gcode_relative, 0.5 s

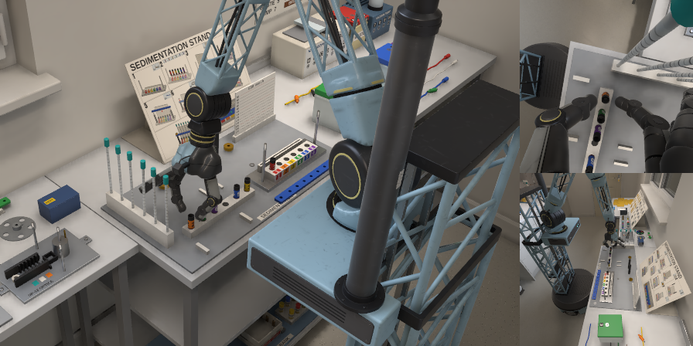R 487 73 869, -4 24 -97, 99 16 0, 30, tips 0 -28 176, 30 125 157, 0 25 178, -30 125 157. Camera -419 969 1952, 49 -63 -60, -76 -65 6

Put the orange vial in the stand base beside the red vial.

G91 G1 X0.0 Y0.1 Z-16.6 A0.0 B0.0 C0.0 S20.5
M100 (thumb) 0.0 5.5 0.1
M100 (middle) 0.0 -4.1 -0.1
